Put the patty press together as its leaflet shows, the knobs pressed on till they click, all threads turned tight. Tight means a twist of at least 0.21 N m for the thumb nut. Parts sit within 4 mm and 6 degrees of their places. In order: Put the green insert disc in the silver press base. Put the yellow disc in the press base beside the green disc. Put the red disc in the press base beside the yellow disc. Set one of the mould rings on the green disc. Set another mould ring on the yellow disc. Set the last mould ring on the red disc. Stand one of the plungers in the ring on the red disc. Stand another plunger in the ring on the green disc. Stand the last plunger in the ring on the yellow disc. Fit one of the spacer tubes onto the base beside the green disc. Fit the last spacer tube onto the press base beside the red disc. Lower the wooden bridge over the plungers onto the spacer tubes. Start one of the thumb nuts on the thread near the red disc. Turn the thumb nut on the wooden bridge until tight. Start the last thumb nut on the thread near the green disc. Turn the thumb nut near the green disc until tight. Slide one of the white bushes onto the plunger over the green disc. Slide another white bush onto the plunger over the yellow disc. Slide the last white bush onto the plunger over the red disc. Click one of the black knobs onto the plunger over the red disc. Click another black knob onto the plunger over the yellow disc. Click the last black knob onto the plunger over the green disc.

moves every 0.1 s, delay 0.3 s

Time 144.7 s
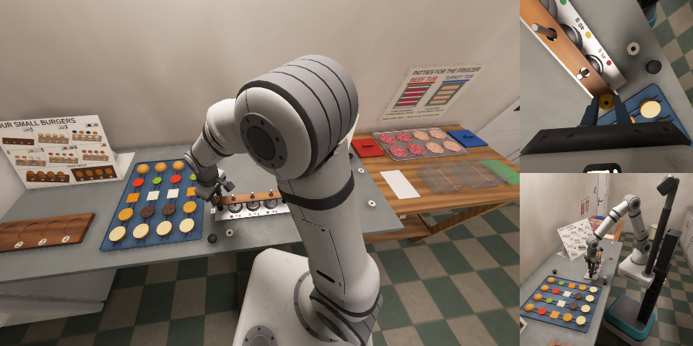C552 R462649334500600500453500412027e511527287 E515552

R501500501500500500510
R501500501500500500509
hold
hold
hold
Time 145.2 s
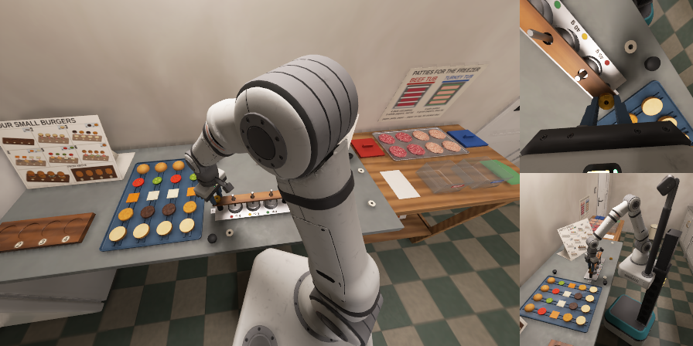C552 R462649334500600499451500413027e511527288 E515552

R500500499
R500500499500487500500
R500500500501465500500
R500500500501447500500
R500500500500440500500
